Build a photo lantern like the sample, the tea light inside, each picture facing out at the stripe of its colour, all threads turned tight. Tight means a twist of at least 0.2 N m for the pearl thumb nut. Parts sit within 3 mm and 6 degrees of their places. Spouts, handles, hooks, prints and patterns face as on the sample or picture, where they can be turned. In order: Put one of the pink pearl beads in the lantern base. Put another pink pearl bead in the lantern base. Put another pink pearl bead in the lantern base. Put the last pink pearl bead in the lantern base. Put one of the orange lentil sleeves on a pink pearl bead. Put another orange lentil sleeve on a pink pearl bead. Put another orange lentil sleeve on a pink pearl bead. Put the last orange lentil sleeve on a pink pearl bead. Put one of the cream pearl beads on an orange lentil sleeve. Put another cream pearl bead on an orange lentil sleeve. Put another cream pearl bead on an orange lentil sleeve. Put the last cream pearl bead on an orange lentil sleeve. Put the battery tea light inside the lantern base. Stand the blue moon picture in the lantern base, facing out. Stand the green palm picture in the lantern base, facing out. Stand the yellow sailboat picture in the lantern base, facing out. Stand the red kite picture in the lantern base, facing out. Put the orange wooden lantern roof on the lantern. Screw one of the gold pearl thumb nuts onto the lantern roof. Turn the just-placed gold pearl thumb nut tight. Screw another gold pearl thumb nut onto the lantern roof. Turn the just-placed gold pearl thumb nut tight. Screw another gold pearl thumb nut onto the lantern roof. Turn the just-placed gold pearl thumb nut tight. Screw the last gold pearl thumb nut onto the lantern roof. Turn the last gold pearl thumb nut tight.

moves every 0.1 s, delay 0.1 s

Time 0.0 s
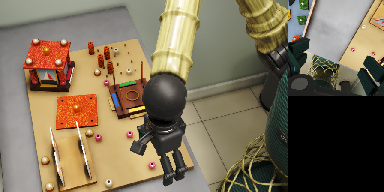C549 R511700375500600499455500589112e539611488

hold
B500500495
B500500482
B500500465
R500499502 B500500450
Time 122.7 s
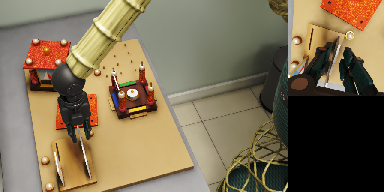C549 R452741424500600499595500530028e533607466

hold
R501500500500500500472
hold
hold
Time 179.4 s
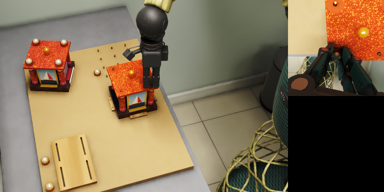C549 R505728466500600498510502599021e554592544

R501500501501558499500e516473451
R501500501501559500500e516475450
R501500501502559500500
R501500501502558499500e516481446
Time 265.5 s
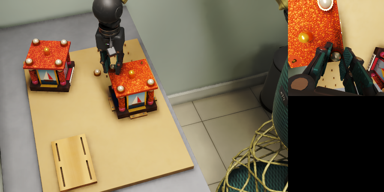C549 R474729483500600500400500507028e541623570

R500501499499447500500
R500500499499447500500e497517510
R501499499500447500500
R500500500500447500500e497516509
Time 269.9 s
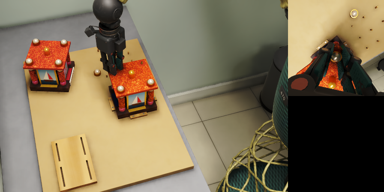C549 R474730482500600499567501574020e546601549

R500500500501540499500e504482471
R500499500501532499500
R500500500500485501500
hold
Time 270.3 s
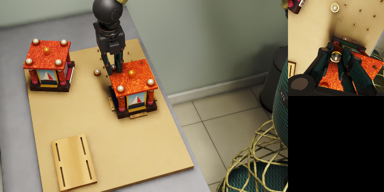C549 R474730482500600499595500530022e547595538

hold
hold
hold
hold
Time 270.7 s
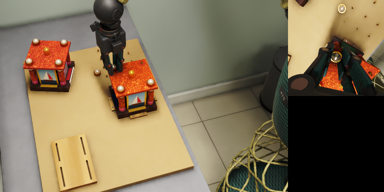C549 R474730482499600499586501551020e547597541

R500499500500505500500
R500499500500508500500e501499498
R500499499500506500500
hold
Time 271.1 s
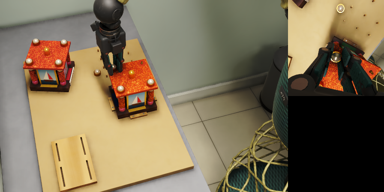C549 R474730482499600499589501546021e547596541

hold
hold
R500499500500502500519
hold
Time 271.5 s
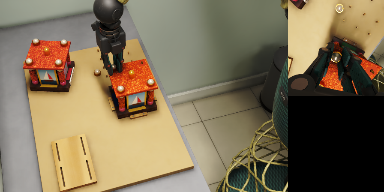C549 R474730482499600499589501545020e547596541

R500499500500501500500
hold
hold
hold
hold
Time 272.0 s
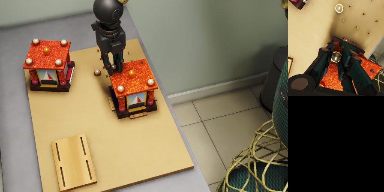C549 R474729482499600499590501544024e547596541

hold
hold
R501498499
R501495499
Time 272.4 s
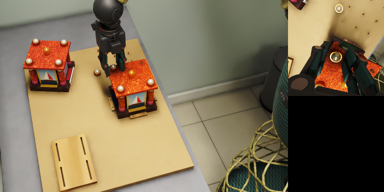C549 R474729482500600499590501544040e547596541

R500485500
R499477502500496500500
R495478507500480500500e506506524
R491486512500464500500e499519537
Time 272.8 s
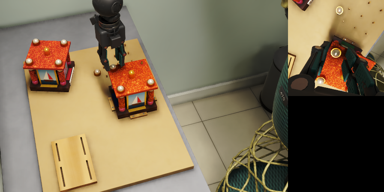C549 R473722483499600499587501549040e550594542

R487495516499455500500e495527540
R487500517500452499500e493530537
R488500516500451500500e493530533
R488502515500451500500e494529530
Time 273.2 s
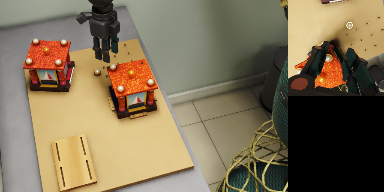C549 R468720490500600499538501593040e549604558

R487503516500451501500e494529527
R487505517500451501500e495528524
R487506517500451500500e495527522
R488507516500451500500e494527519
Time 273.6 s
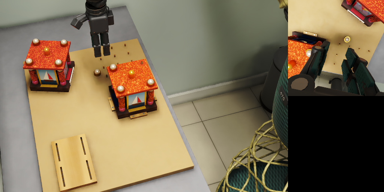C549 R462721497500600499466501594040e546617570

R488512516500451501500e494526517
R489519516500453501500e494527515
R492533511500465500500e490526509
R495545506500479500500e487524503
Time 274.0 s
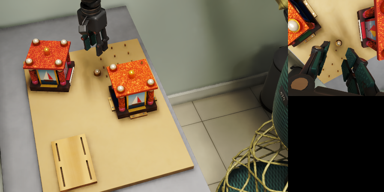C549 R457728505501600499414501550040e544629578

R497548502500490501500e487519499
R500543500e488517498
R501529499
R501516499
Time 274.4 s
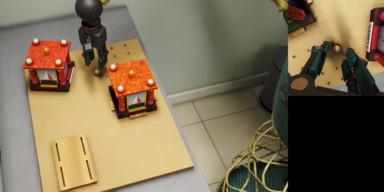C549 R456748506501600499408501538040e538638578

R501506500
hold
hold
R500499499
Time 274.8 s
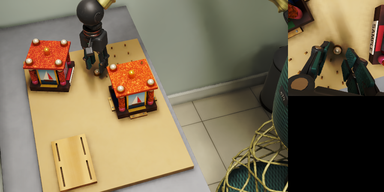C549 R457750506500600499408500538040e537639577

hold
hold
hold
R500499499
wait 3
R499509500
R498517500
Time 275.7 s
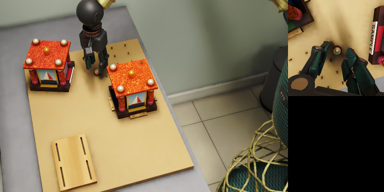C549 R456750505500600499408500538040e537639577

R498520500
R500517500
R501510499
hold
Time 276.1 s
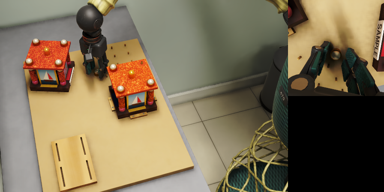C549 R456758506500600499408501538040e534642576

hold
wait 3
R500499500
hold
R500500500
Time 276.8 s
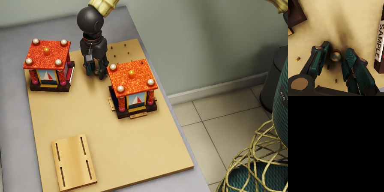C549 R456759506500600499408500538040e534642575

hold
hold
R501499500500500500477
hold
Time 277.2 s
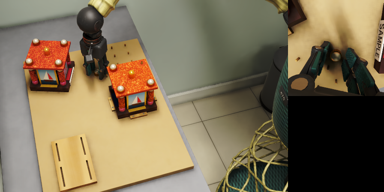C549 R456759506500600499408500538039e534642576

hold
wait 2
R500498499
R501494499500498500490e502502503
R504484498500491500500
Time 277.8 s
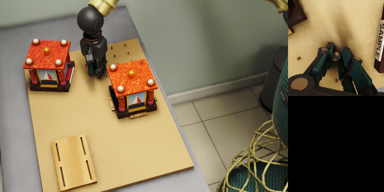C549 R456759506500600499408500538022e534642576

R509474496500482500500
R517466493500468500500e514492512
R523463491500456500504e517494516
R524461490500451500500e518495516
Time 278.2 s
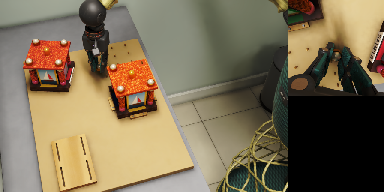C549 R460749504500600499401500511021e538640580

R525461490500451499500e517495514
R525462490500451499500e516496513
R525462489500450499500e514497512
R525466489500450499500e513499512
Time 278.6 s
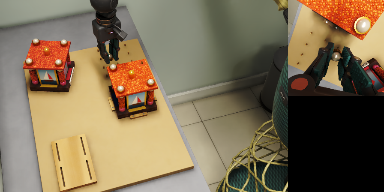C549 R470732500500600500419500441021e546638586

R525471490499450500500
R525479490499450499500
R525484490500450499500e506504507
R525489489500450500500e504507507
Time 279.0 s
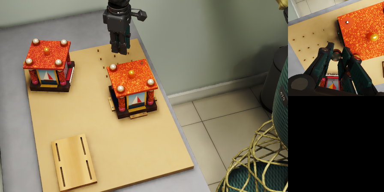C549 R481720496500600499481499402021e551637591

R525492489500450500500e504507508
R525493490499451499500e503506506
R524494490499453499500e503506505
R519495492500462500500e502504504
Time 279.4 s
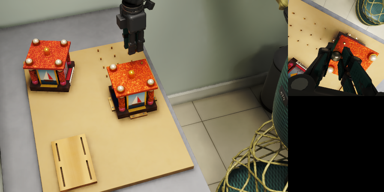C549 R492715492500600499553500415021e553640594

R513497495500474500500
R506498497500487499500
R502500499
R500500499500500500500
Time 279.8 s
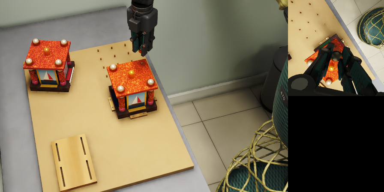C549 R498714490500600499583499444021e554641595

hold
R500501500
R499513501
R498525501
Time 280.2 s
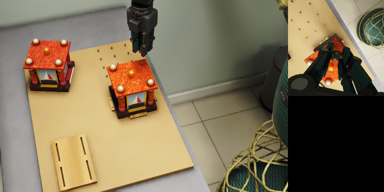C549 R498715490500600499583499444021e554641595

R499527501
R500522500
R501516500e497509501
R501511499
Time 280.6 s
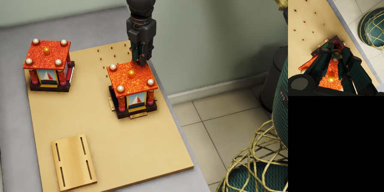C549 R498726490501600500583499444021e552644595

hold
R500501500
hold
hold
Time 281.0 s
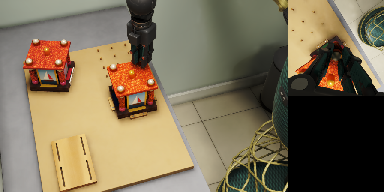C549 R498728490500600499583499444021e551646595

hold
R500500500
hold
R500501500
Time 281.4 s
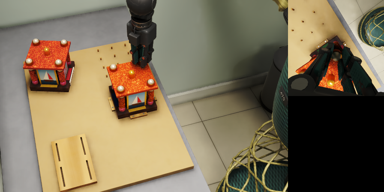C549 R498728490500600499583499444021e551646595

hold
hold
hold
R500501500500511500500
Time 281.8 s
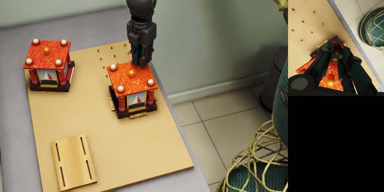C549 R498728490500600499583499444021e551646595

R500501500500523500500
R500501499500536500500e500495498
R500501499500546499500
R500501499500551499500e501492497
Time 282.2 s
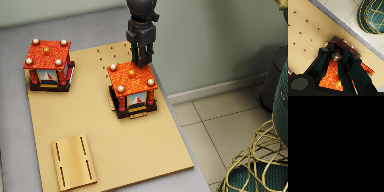C549 R498728490500600499553499415021e551644595

R500501499501552500500
R500501499501551500500e501491496
R500500499501551500500
R500500499500552500500e501490496
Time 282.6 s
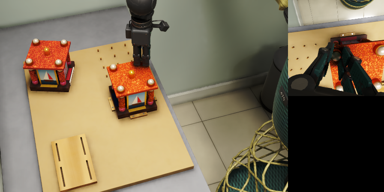C549 R498728490500600499480499402021e552640593

R500500499500552500500
R500500499501551499500e501489495
R500500499501551499500
R500500499500551500500e502488494
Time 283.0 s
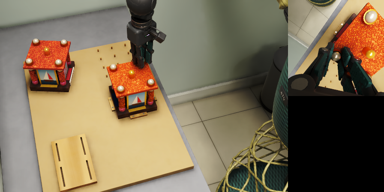C549 R498728490500600499417500444021e553636591

R500500499501551500500
R500500499501551500500e501487493
R500500499500552500500
R500500499500554500500e503486492
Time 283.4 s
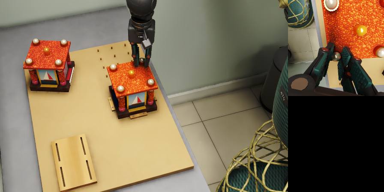C549 R498728490500600500402500517021e554630588

R500500499500554499500
R500500499501553499500e502483489
R500500499501554500500
R500500499501554500500e503480487
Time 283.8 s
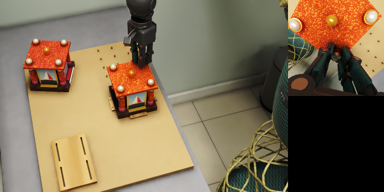C549 R498728490500600499444501583021e555623584

R500500499500554500500
R500500499500553500500e504479484
R501500499501554499500e503478482
R500500499501555499500
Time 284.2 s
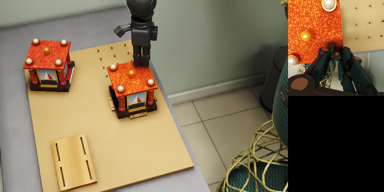C549 R498728490500600499521501598021e557614578

R500500499501557500500e505473475
R501500499501557500500
R501500499501556500500e506472470
R500500499501556499500
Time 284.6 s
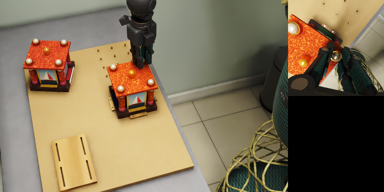C549 R498728490500600499587500549021e559603568

R500500499501557499505e505471462
R500500499501557500500e506471459
R500499499501550500500
R500499499501539500500e505481467
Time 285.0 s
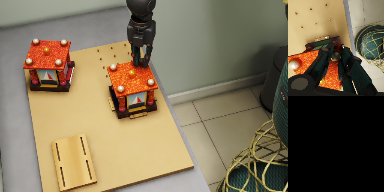C549 R498728490500600499595499468021e562591553

R500499499501530500500
R501499499501527500500e505481460
R501499499501523500500e506478449
R500499499501513500500e504486464
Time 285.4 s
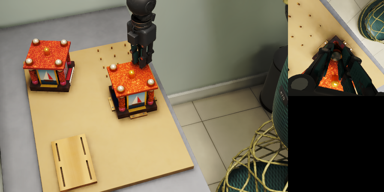C549 R498728490500600499571499429021e564583538

hold
R500500500500500500500
hold
hold
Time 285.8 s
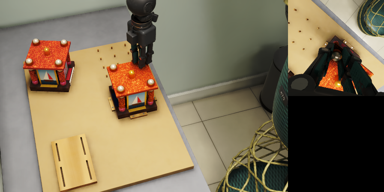C549 R498728490500600499565499424021e565579529

hold
R500500500
R500500500500500500500
R500500500500498500510
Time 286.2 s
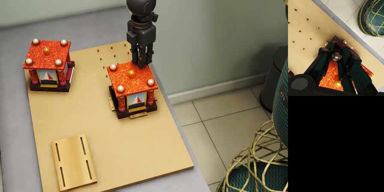C549 R498728490500600499565499424021e565579529

R500500500500488500507e501499498
R500499499500477500500e501498495
R500499499500466500500e500502506
R501499499499458500500
